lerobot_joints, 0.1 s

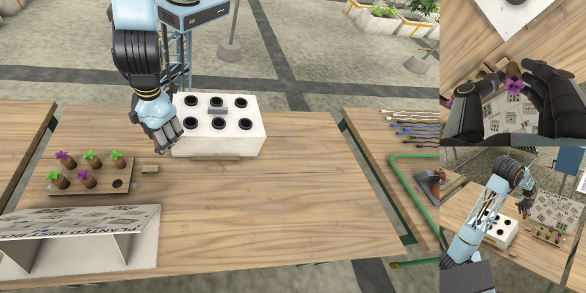R joints 60 42 13 96 -11 43 -47, 513 -552 200, 3 0 -100, 100 8 3, 31, tips 0 -27 175, 30 24 178, 0 28 178, -30 25 177. Torso joints 581. Camera 859 -771 716, -30 51 -81, 77 63 12
{"j1.pos": 60.4, "j2.pos": 42.3, "j3.pos": 13.1, "j4.pos": 95.5, "j5.pos": -11.3, "j6.pos": 42.5, "j7.pos": -46.9, "grip.pos": 21, "thumb_x.pos": 0.0, "thumb_y.pos": -26.9, "thumb_z.pos": 175.4, "index_x.pos": 30.3, "index_y.pos": 24.2, "index_z.pos": 177.9, "middle_x.pos": 0.0, "middle_y.pos": 27.7, "middle_z.pos": 178.2, "ring_x.pos": -30.3, "ring_y.pos": 24.9, "ring_z.pos": 177.2, "t1.pos": 580.6}

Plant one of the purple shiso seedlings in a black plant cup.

{"j1.pos": 56.2, "j2.pos": 38.9, "j3.pos": 13.3, "j4.pos": 99.6, "j5.pos": -10.5, "j6.pos": 42.1, "j7.pos": -42.5, "grip.pos": 11, "thumb_x.pos": 0.0, "thumb_y.pos": -24.5, "thumb_z.pos": 174.9, "index_x.pos": 30.3, "index_y.pos": 24.4, "index_z.pos": 177.2, "middle_x.pos": 0.0, "middle_y.pos": 23.6, "middle_z.pos": 177.1, "ring_x.pos": -30.3, "ring_y.pos": 24.6, "ring_z.pos": 177.1, "t1.pos": 580.6}
